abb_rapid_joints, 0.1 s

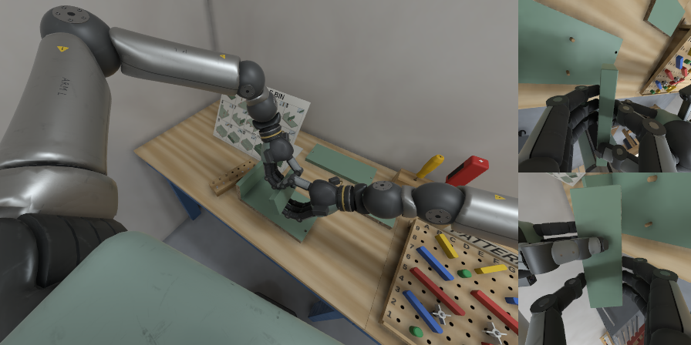R joints 92 40 -111 124 -14 4 -89, 412 93 185, -2 86 -50, -23 -49 -84, 45, tips 0 -33 144, 23 30 146, 0 30 147, -23 30 146. L joints 114 43 -120 110 -48 35 -107, 464 103 177, -22 -47 -86, 4 -88 47, 11, tips 0 16 144, 23 -13 146, 0 -13 146, -23 -13 146. Torso joints 714. Base. Camera 125 33 636, 57 27 -77, 43 -90 0
T_ROB_R: MoveAbsJ [92.3,40.4,-110.6,123.8,-14.2,3.7,-89.1], vmax, fine, tool0;
T_ROB_R: g_MoveTo 45.1;
T_ROB_R: Set_thumb [0.0,-33.0,144.2];
T_ROB_R: Set_index [23.0,29.8,146.2];
T_ROB_R: Set_middle [0.0,29.8,146.5];
T_ROB_R: Set_ring [-23.0,30.0,146.2];
T_ROB_L: MoveAbsJ [114.4,42.9,-120.4,110.2,-48.0,34.6,-106.7], vmax, fine, tool0;
T_ROB_L: g_MoveTo 11.4;
T_ROB_L: Set_thumb [0.0,16.4,143.9];
T_ROB_L: Set_index [23.0,-13.1,145.6];
T_ROB_L: Set_middle [0.0,-12.8,146.3];
T_ROB_L: Set_ring [-23.0,-12.5,146.1];
Set_torso [714.2];
Set_base [0.0,0.0,0.0];

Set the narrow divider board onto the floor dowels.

T_ROB_R: MoveAbsJ [92.0,40.6,-110.5,123.8,-14.1,3.7,-88.4], vmax, fine, tool0;
T_ROB_R: g_MoveTo 31.6;
T_ROB_R: Set_thumb [0.0,-32.0,144.2];
T_ROB_R: Set_index [23.0,28.8,146.2];
T_ROB_R: Set_middle [0.0,28.8,146.5];
T_ROB_R: Set_ring [-23.0,29.0,146.2];
T_ROB_L: MoveAbsJ [114.4,43.0,-120.4,110.2,-48.0,34.6,-106.8], vmax, fine, tool0;
T_ROB_L: g_MoveTo 0.0;
T_ROB_L: Set_thumb [0.0,-17.9,122.3];
T_ROB_L: Set_index [23.0,5.9,137.0];
T_ROB_L: Set_middle [0.0,6.3,137.6];
T_ROB_L: Set_ring [-23.0,6.5,137.2];
Set_base [-0.1,-0.1,0.0];
